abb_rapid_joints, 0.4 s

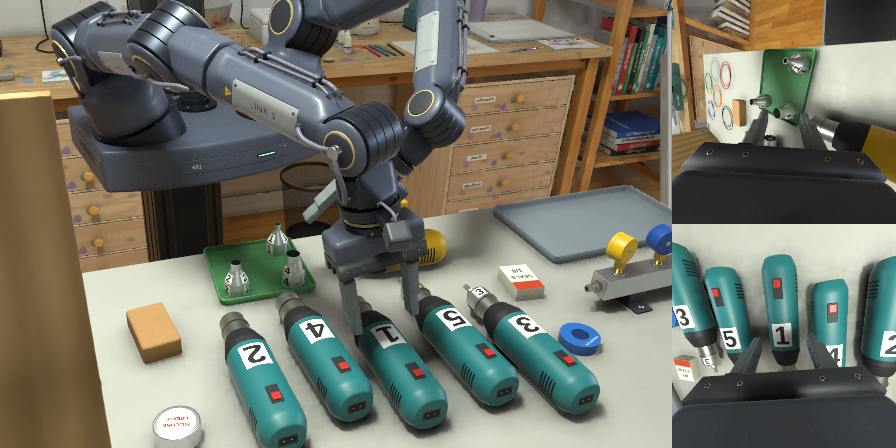R joints -8 80 17 24 -33 73 -152, 717 -48 88, 14 12 -98, -16 -98 -14, 65. L joints 7 58 21 81 5 56 -4, 494 0 93, -27 -63 -73, 8 74 -67, 45. Torso joints 529. Camera 1245 -460 574, -74 47 -48, 52 85 4
T_ROB_R: MoveAbsJ [-8.3,80.5,17.4,23.9,-33.1,72.8,-152.1], vmax, fine, tool0;
T_ROB_R: g_MoveTo 64.5;
T_ROB_L: MoveAbsJ [7.2,58.4,21.1,81.1,4.7,56.4,-4.4], vmax, fine, tool0;
T_ROB_L: g_MoveTo 44.7;
Set_torso [529.1];

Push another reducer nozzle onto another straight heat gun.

T_ROB_L: MoveAbsJ [5.5,58.5,16.7,84.7,13.9,58.1,16.2], vmax, fine, tool0;
